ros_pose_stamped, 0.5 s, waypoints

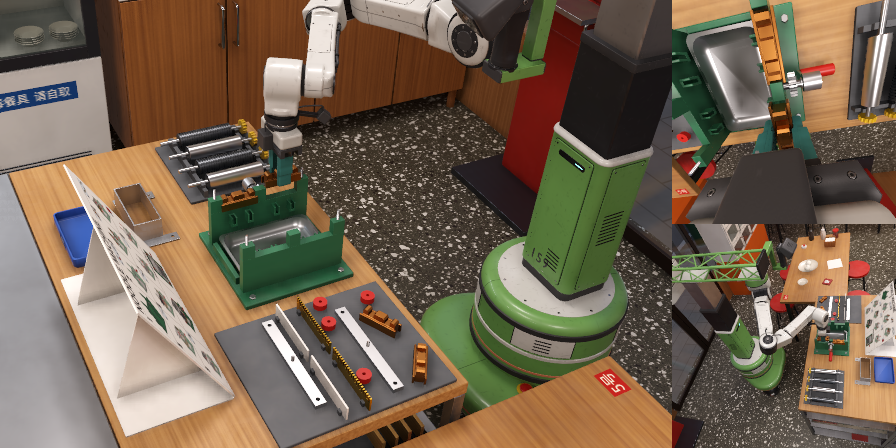R 703 -114 963, 0 0 -100, 2 -100 0, 25. Base. Camera 1322 1177 1953, -40 -68 -61, -88 46 6
pose: {position: {x: 0.7032, y: -0.1142, z: 0.9631}, orientation: {x: -1.000, y: -0.008, z: 0.000, w: 0.001}}
gripper: {position: 0.0251}
base: {forward: 0.0000, left: 0.0000, turn_left: 0.000}

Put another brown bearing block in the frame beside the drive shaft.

pose: {position: {x: 0.7022, y: -0.1145, z: 0.9613}, orientation: {x: -1.000, y: -0.008, z: 0.000, w: 0.000}}
gripper: {position: 0.0001}
base: {forward: 0.0001, left: 0.0000, turn_left: 0.000}
